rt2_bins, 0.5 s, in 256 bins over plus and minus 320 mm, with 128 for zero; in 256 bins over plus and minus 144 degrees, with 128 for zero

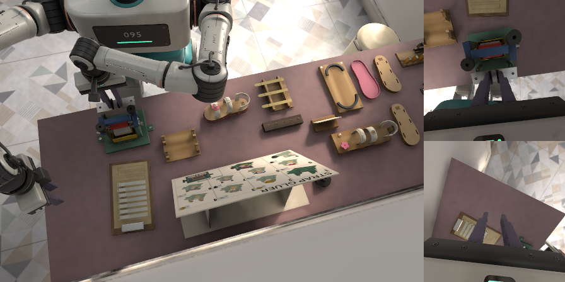R 560 -229 163, 0 0 -100, -89 -45 0, 34. L 265 -92 112, 0 0 -100, 18 -98 0, 22. Base. Camera 727 152 999, -33 6 -94, 8 100 4

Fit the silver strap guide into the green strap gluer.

0 128 128 128 128 128 128 188 130 129 126 128 128 128 223 128 128 128
